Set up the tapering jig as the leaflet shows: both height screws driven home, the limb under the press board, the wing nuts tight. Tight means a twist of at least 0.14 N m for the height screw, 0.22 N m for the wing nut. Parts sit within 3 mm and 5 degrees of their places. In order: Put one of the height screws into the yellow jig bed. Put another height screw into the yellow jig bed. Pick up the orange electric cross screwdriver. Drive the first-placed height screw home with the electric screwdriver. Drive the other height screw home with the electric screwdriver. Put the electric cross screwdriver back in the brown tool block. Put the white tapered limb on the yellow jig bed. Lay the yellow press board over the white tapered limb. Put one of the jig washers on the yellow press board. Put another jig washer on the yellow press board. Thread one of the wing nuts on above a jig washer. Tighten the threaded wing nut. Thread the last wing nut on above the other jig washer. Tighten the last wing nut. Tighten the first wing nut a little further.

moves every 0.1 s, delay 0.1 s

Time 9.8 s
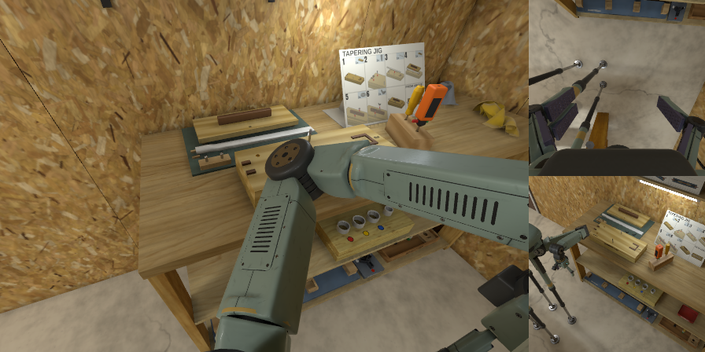C541 R570594267500600500591500542120e517571330

hold
R495498507e486494503
R486496518500500500460e464484505
R477495529500500500460e441479506
R470495538500500500460e428478501
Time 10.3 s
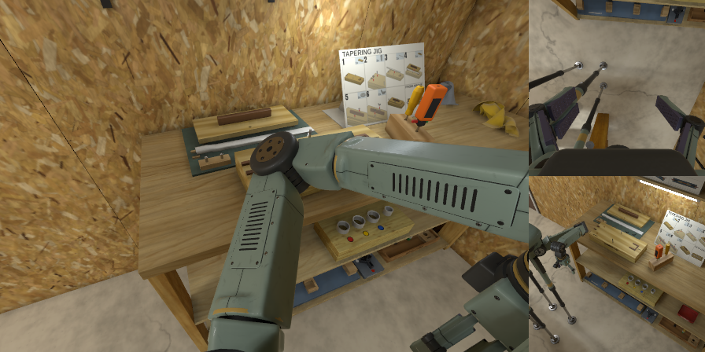C541 R566593272500600500591500542114e510568331

R466495544500501500460e421478494
R466495544500501500460e423480487
R466495544500500500460e426479479
R466495544500500501460e432478473
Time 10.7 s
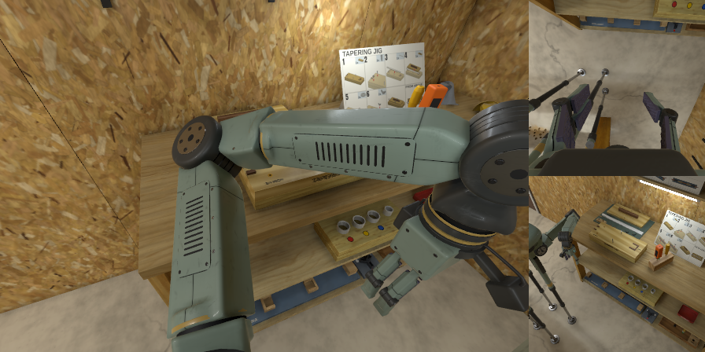C541 R552591290501600500591500541080e479559329

R466495544500500501460e443485473
R466496544500501500462e450491473
R466496544e459497476
R466496544e465497476
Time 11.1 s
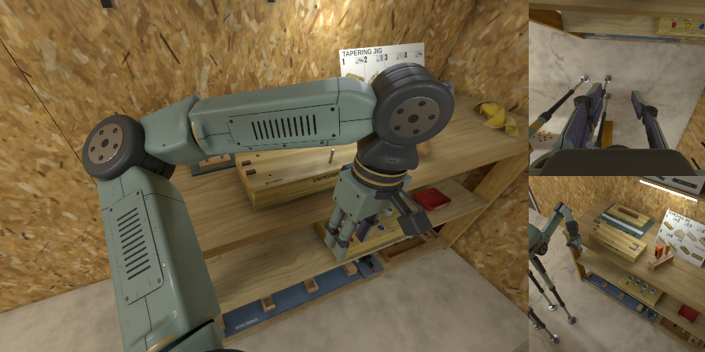C541 R537589309501600499591500540043e453553318

R466496544e471497477
R467496544501501501500e476492477
R467496544e480496482
R466496545e485504489
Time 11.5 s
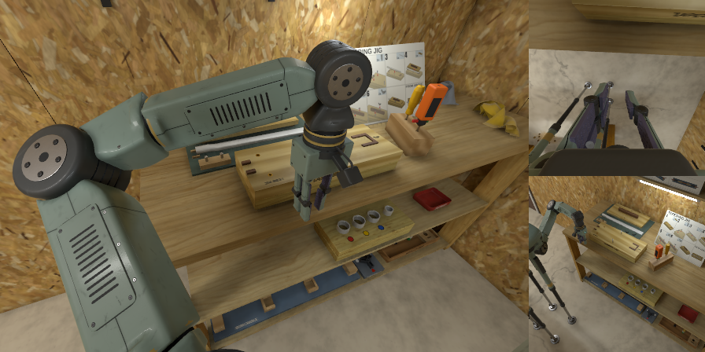C541 R523587327500600499592500539028e440551308

R466497545501501500500e488500489
R467498544e491493488
R467497544e495497493
R467497545
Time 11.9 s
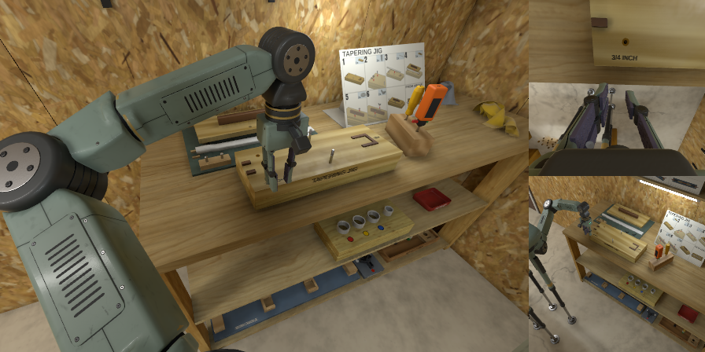C541 R508586346501600499592500539028e434551303

R467498544501501501500
R467498544
R467500544e505501506
R468501545e509491505
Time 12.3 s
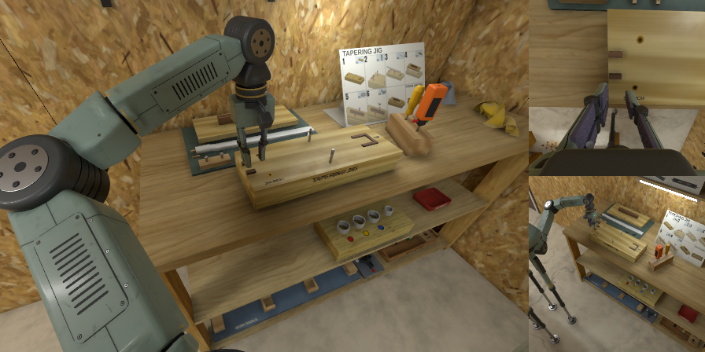C541 R494585365500600499593500538028e434553303

R467501546e512491507
R468502544501501500500
R468505545
R468508545
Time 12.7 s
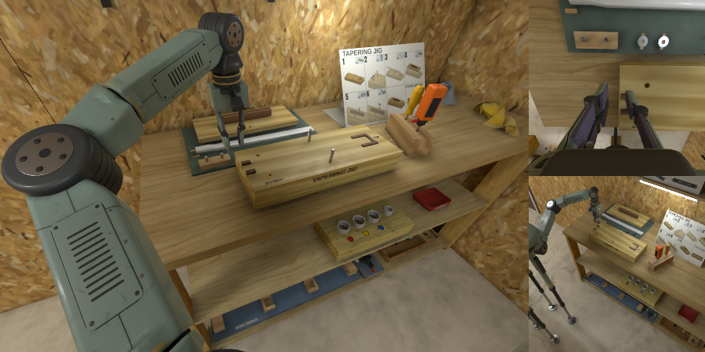C541 R479585383501600499593499537028e438551307

R470514543
R475520537
R483523527
R492521515
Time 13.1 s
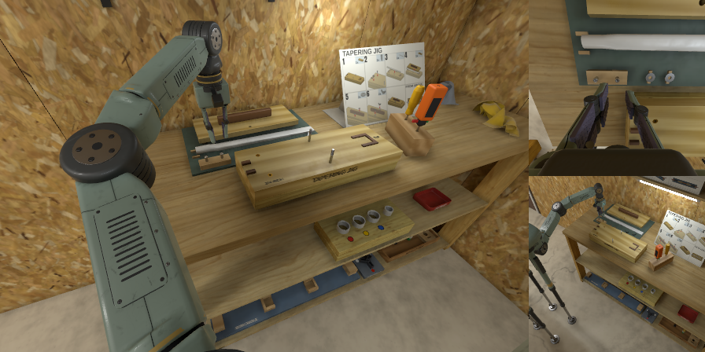C541 R466592400501600499593499537028e446555315

R498515506
hold
R502501501
hold
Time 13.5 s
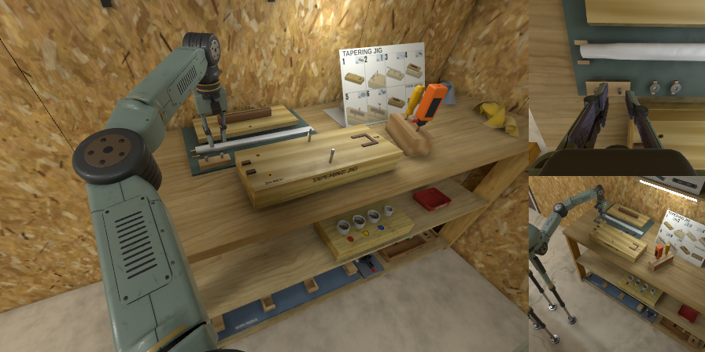C541 R465597402501600500593500537028e447558317

hold
hold
hold
R504509496500501501500
R507518493
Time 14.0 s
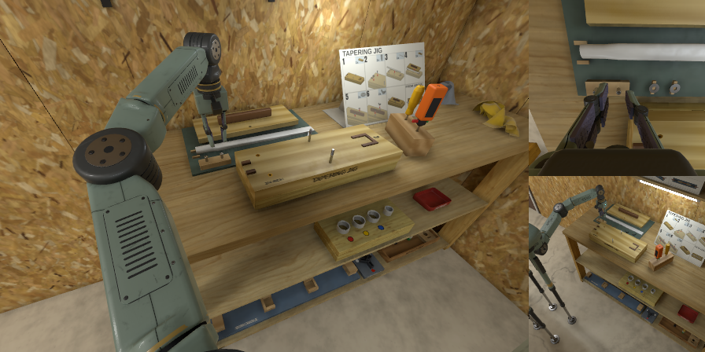C541 R465597402500600500593500537028e448558317

R505522494
R502520497
R501519499
R501517499
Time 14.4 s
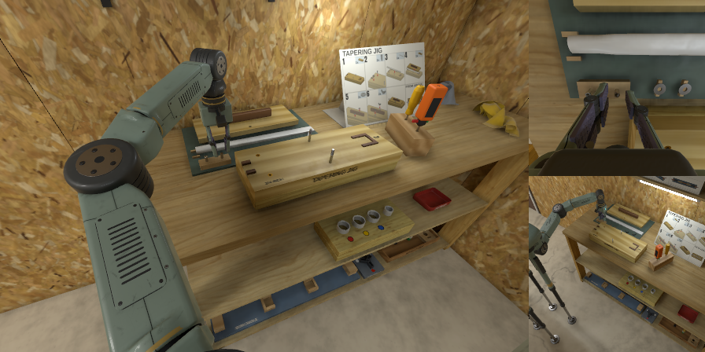C541 R467606400499600500593501536028e444562315

R501511499
R500504500
hold
R500500500500500500472
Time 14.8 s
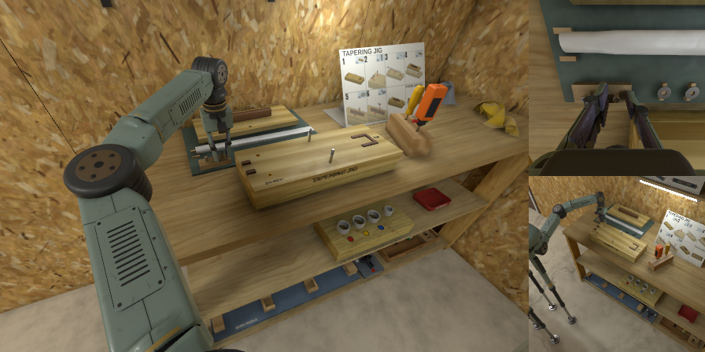C541 R467609400499600500593501536028e442564315

hold
hold
hold
hold
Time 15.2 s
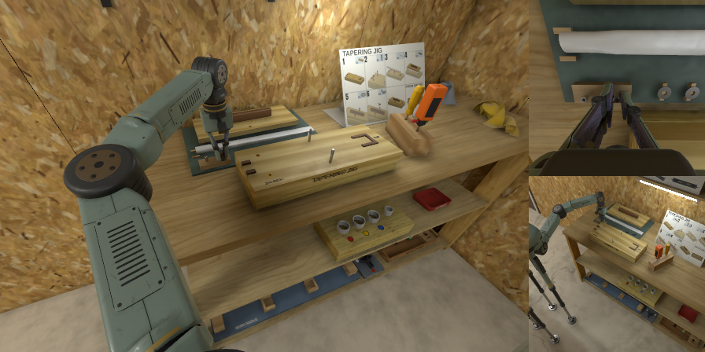C541 R467609400499600500593501536009e442564315

hold
hold
hold
R500490500500499500500
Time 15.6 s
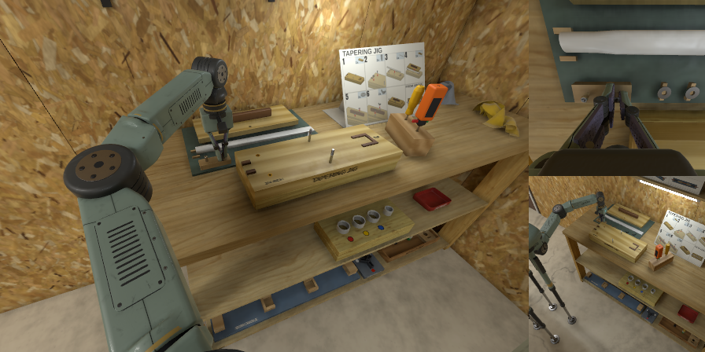C541 R467609400499600500593501536007e442564315

R501479500500497500500
R506467500500489500500
R513463499500481500500
R523464496500474500500
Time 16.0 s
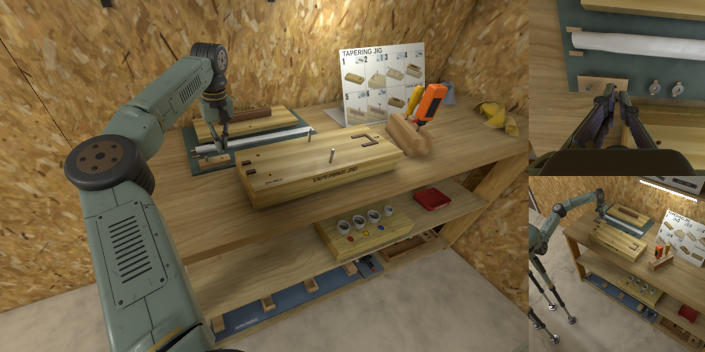C541 R469599400500600500589500547007e444560315

R532471492500470500500
R538481487500467500500
R542490483500467499500
R540499480500471499500
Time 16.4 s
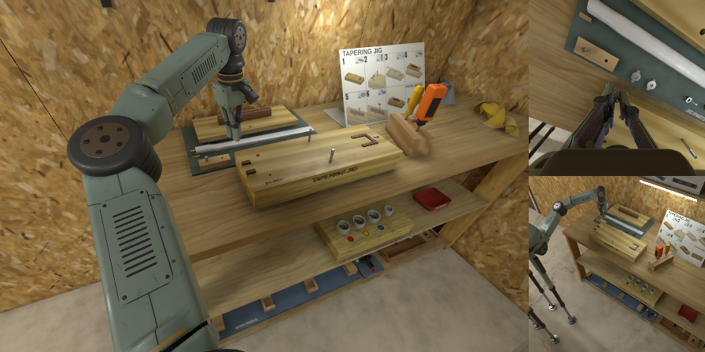C541 R483589396499600500560500580007e449553316

R534505479500478499500
R525507482499487499500
R516506487499494499500
R508504493
